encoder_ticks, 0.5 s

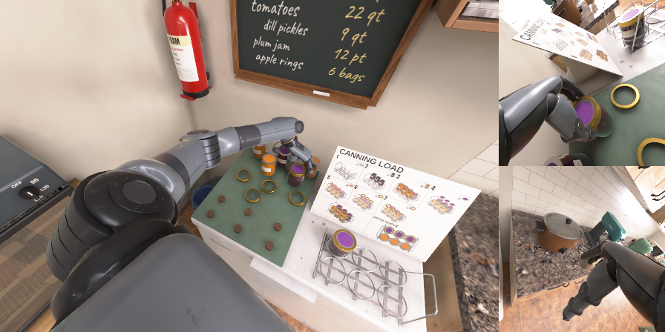R joints 75 134 -76 115 -90 57 -140, 426 -501 443, 2 -1 -100, 82 -57 2, 96, tips 17 -13 122, 29 106 123, 6 107 125, -18 107 121. L joints 47 43 -48 59 95 -56 -59, 661 239 109, 1 1 -100, -41 91 1, 64, tips 18 -7 123, 27 -87 124, 6 -87 124, -14 -43 56. Torso joints 838. Base. Camera 106 49 740, 51 43 -75, 65 -76 0
2902,3576,1182,3356,1021,2696,460,96,17,-13,122,29,106,123,6,107,125,-18,107,121,2587,2534,1499,2722,3134,1407,1373,64,18,-7,123,27,-87,124,6,-87,124,-14,-43,56,838,0,0,2048

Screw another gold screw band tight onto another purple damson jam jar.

2902,3569,1185,3352,1019,2701,463,96,17,-13,122,29,106,124,6,107,125,-18,107,121,2629,2477,1508,2595,3169,1326,1231,50,19,-41,118,26,-71,124,6,-70,121,-14,-43,56,837,0,0,2048
